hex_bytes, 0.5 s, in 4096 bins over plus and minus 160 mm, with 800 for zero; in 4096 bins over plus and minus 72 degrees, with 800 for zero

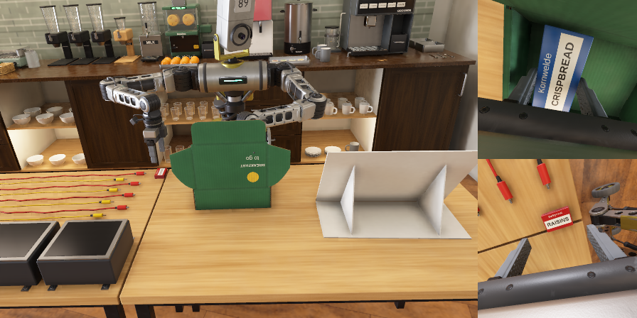R -343 605 1252, 0 100 0, 12 0 99, 88. L 12 632 1072, 0 99 -13, -100 0 1, 60. Base. Camera 702, -2 46 89, 100 4 0

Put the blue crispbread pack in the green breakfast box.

8008008008008008003317DA7FDA348008008008BD800800800
